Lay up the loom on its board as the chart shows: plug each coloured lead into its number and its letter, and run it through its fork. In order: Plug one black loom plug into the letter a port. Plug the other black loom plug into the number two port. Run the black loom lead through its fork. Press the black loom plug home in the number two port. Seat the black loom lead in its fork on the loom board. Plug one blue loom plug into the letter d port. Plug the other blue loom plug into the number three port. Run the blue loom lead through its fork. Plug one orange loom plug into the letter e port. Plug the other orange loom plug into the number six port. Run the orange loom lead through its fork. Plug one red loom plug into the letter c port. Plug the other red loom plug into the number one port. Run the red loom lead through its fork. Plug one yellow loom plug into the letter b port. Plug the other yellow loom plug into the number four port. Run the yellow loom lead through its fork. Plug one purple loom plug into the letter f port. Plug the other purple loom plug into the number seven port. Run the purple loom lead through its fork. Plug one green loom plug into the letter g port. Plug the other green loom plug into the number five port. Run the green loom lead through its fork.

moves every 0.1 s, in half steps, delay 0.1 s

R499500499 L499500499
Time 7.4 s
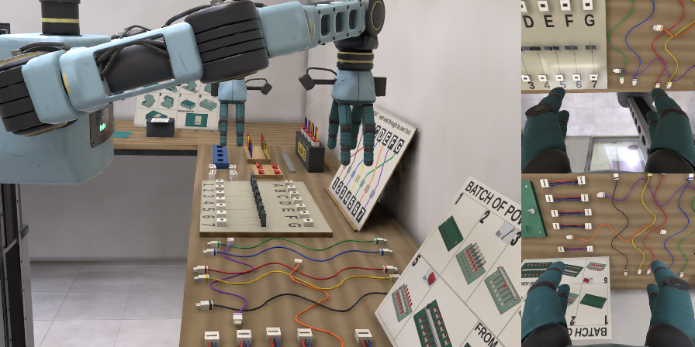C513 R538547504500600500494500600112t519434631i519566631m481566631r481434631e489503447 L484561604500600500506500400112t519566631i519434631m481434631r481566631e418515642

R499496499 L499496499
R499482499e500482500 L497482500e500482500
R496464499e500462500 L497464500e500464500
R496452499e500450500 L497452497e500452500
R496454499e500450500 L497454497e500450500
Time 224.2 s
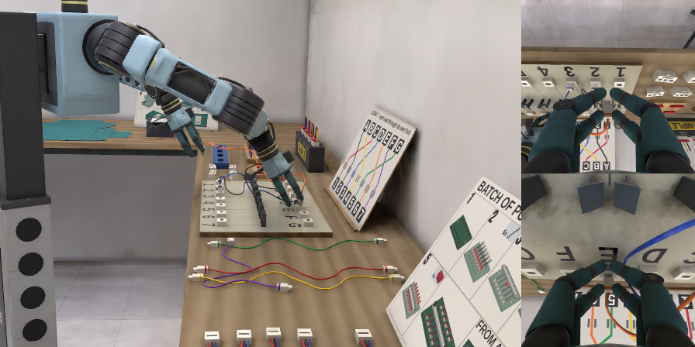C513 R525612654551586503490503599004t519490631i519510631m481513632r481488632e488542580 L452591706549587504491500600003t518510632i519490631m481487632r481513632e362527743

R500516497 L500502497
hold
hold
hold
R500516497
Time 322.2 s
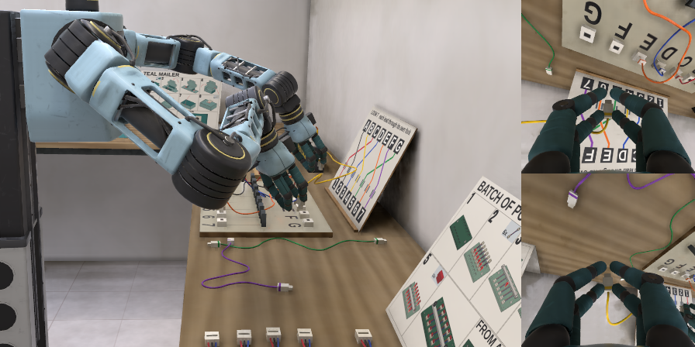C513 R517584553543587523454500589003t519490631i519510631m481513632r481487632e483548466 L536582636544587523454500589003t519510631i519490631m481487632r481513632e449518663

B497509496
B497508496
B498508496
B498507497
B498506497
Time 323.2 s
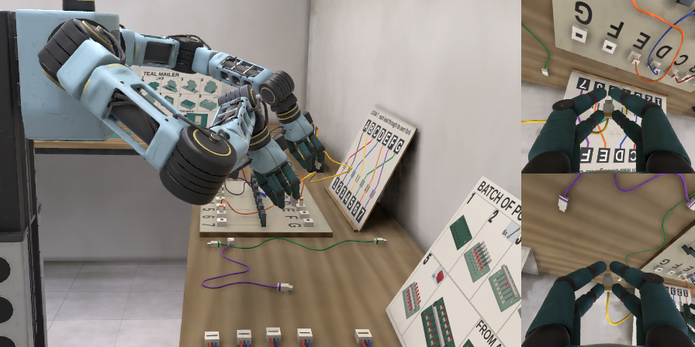C513 R514584557544587522456500590003t519490631i519510631m481513632r481487632e477548470 L535582639545587522456500590003t519510631i519490631m481487632r481513632e448518668

B499503498
B499504498
B498506497
B498507497
B498508496
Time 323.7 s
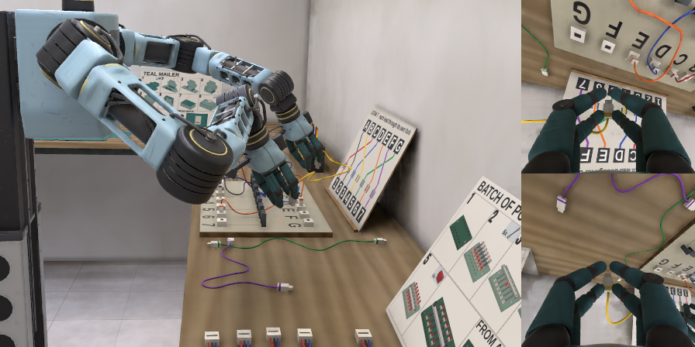C513 R513584558544587521456500590003t519490631i519510631m481513632r481487632e476548472 L534582640545587522456500590003t519510631i519490631m481487632r481513632e448518669

B498508496
B497509496
B497510496
B497510495
B497510495
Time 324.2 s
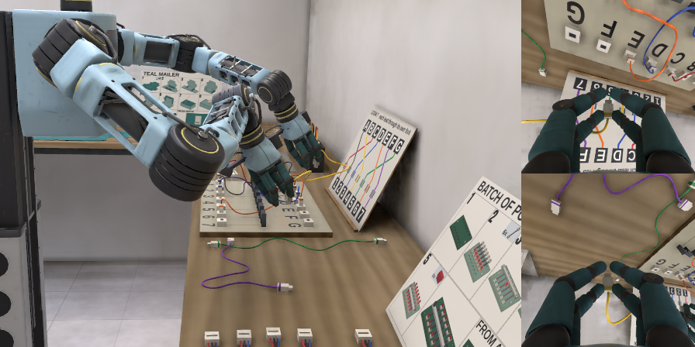C513 R511583560544587521458500591003t519490631i519510631m481513632r481487632e473548475 L533582643545587521458500591003t519510631i519490631m481487632r481513632e447518673

B497509496
B497509496
B497508496
B498507497
B498506498
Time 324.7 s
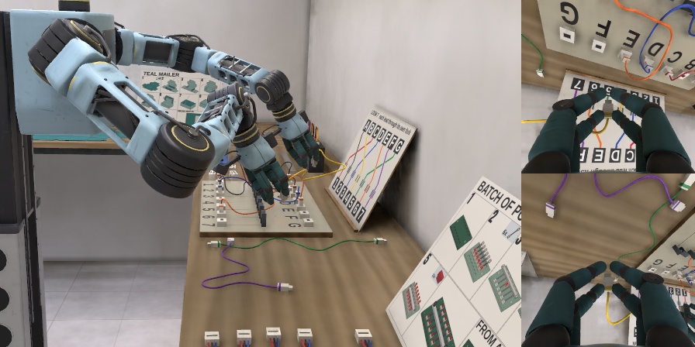C513 R509583563544587520459500591003t519490631i519510631m481513632r481487632e469548478 L532582645546587520459500591003t519510631i519490631m481487632r481513632e447518677

B499505498
B499503498
hold
hold
B500501499
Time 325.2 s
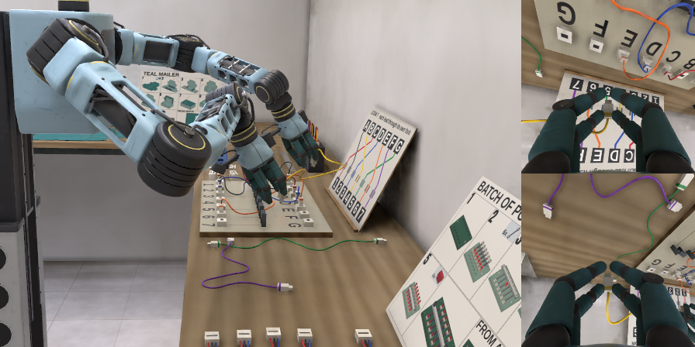C513 R508584564545587520460500592003t519490631i519510631m481513632r481487632e467548480 L532582646546587520460500592003t519510631i519490631m481487632r481513632e447518679

B499503499
B499505498
B498506498
B498507497
B498507496
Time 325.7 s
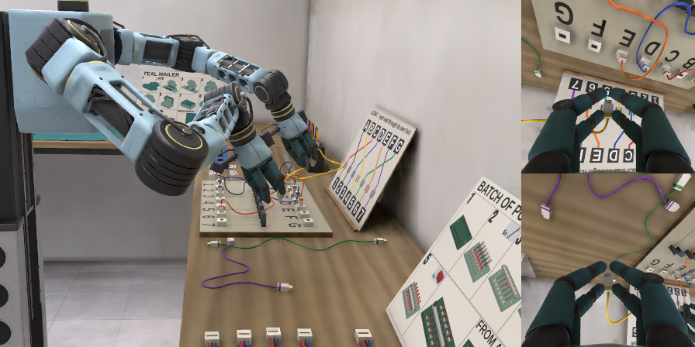C513 R507584566545587520460500592003t519490631i519510631m481513632r481487632e466548481 L532582647546587520460500592003t519510631i519490631m481487632r481513632e446518680

B497508496
B497509496
B497510496
B497510495
B497510495
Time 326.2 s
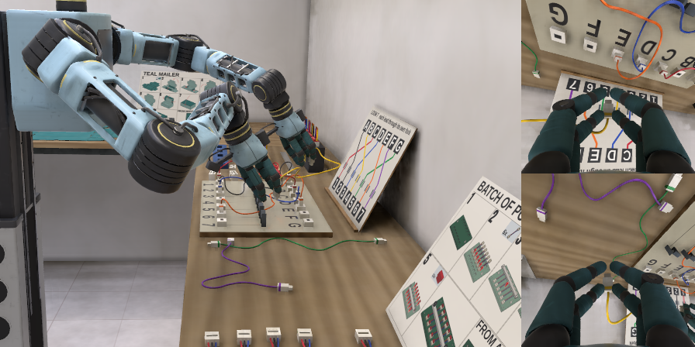C513 R505584568545587519462500592003t519490631i519510631m481513632r481487632e463548484 L531582649546587519462500592003t519510631i519490631m481487632r481513632e446518684

B497509496
B497509496
B498508496
B498507497
B498506498
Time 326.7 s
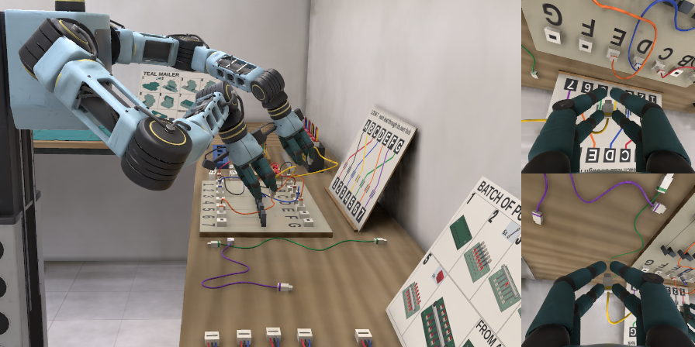C513 R503583571545587518463500593003t519490631i519510631m481513632r481487632e459548488 L530582652547587518463500593003t519510631i519490631m481487632r481513632e446518688

B498505498
B499503498
B500502499
hold
B499501499
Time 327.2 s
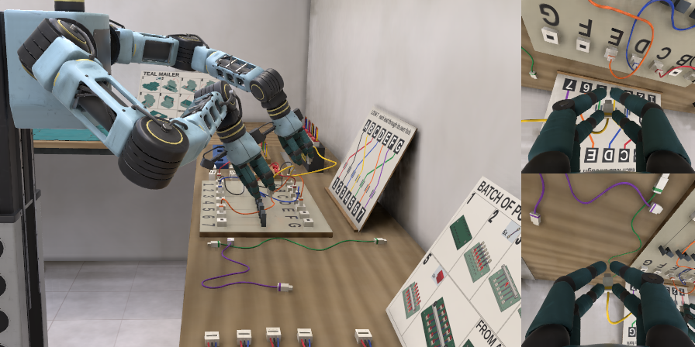C513 R502584572545587518464500593003t519490631i519510631m481513632r481487632e458548490 L530582653547587518464500593003t519510631i519490631m481487632r481513632e446518689

B499502499
B499504498
B498505497
B498507497
B498508497
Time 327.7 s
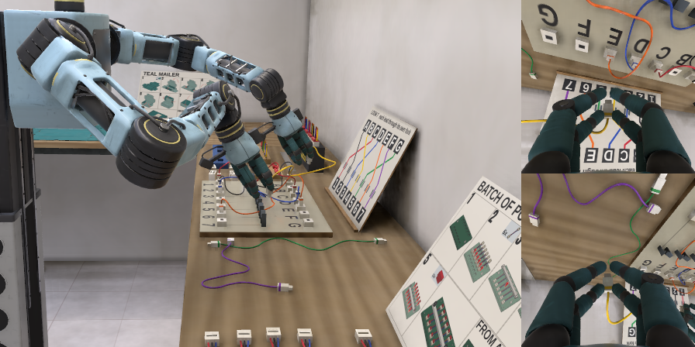C513 R501584573545587517465500593003t519490631i519510631m481513632r481487632e456548491 L530582654547587518465500594003t519510631i519490631m481487632r481513632e446518691

B498508496
B497509496
B497510496
B497510495
B497509495
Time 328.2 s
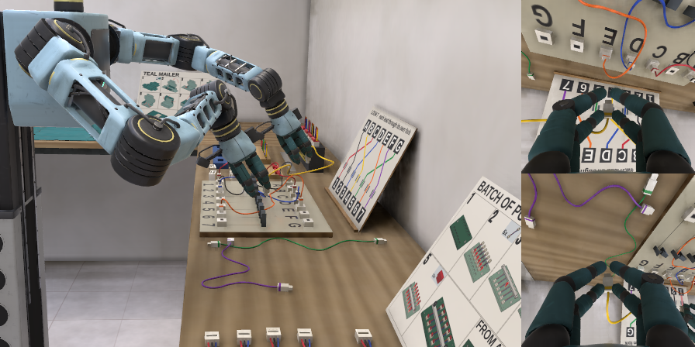C513 R499583576546587517466500594003t519490631i519510631m481513632r481487632e453548495 L529582656547587517466500594003t519510631i519490631m481487632r481513632e445518694

B497509496
B497509496
B497509496
B498508496
B498507497
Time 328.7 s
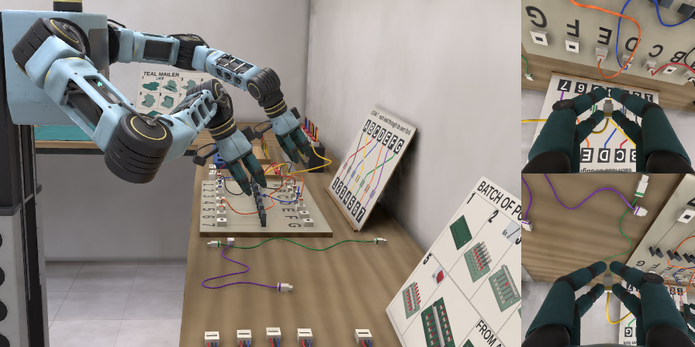C513 R497584579546587516467500595003t519490631i519510631m481513632r481487632e450548498 L528582659547587516468500595003t519510631i519490631m481487632r481513632e445518698

B498505498
B499504498
hold
B499501499
B499501500
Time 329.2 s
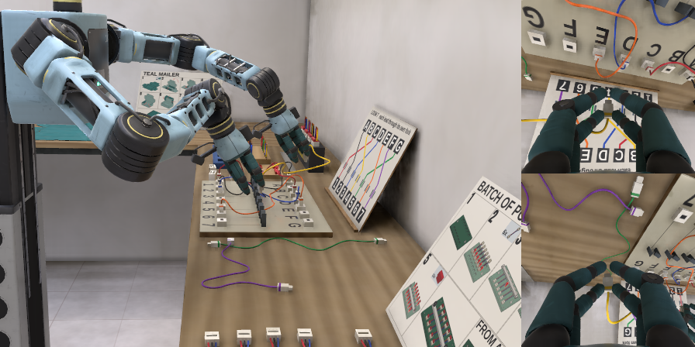C513 R496584581546587516468500595003t519490631i519510631m481513632r481487632e448548500 L528582660548587516468500595003t519510631i519490631m481487632r481513632e445518700

B499502499
B499503499
B499505498
B499506497
B498507496
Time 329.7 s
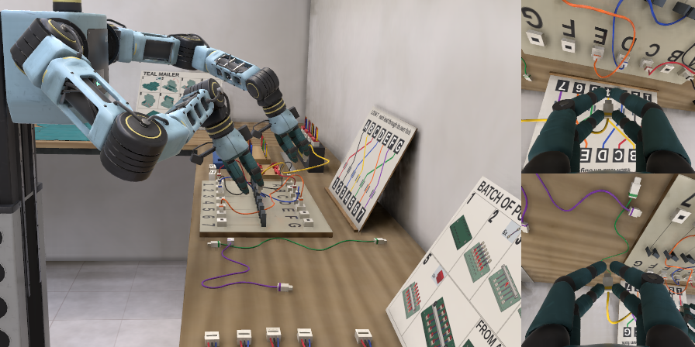C513 R496584582546587516469500595003t519490631i519510631m481513632r481487632e447548501 L528582661548587516469500595003t519510631i519490631m481487632r481513632e445518701

B497508496
B497509496
B497509496
B497509496
B497510496
